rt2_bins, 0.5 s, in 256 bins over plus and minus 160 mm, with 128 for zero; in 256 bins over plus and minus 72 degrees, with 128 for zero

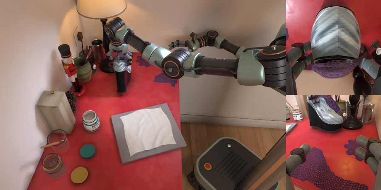R 630 32 120, 40 90 -19, 91 -41 0, 80, tips 0 -49 145, 12 48 147, -12 48 147. L 705 358 168, 16 -16 -97, 70 72 0, 64, tips 0 43 145, 12 -39 147, -12 -37 147. Camera -47 835 889, 52 -43 -74, -64 -77 0

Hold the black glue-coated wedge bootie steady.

0 128 128 128 128 128 128 93 128 128 128 128 128 128 128 128 128 112 97 145 127 127 168 156 128 128 127 128 128 128 128 128 128
